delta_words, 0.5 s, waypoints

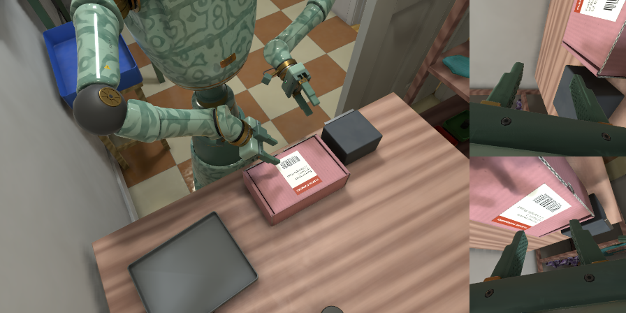R 43 773 487, 66 75 3, -4 0 100, 55. L 161 741 618, 45 29 -84, -14 96 26, 60. Base. Camera 930, -8 85 52, 100 9 0

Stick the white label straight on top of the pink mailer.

R left 41 up 38 near 2 tipaway 0 open 5 L right 9 up 23 away 4 tipaway 0 close 1 B500500500
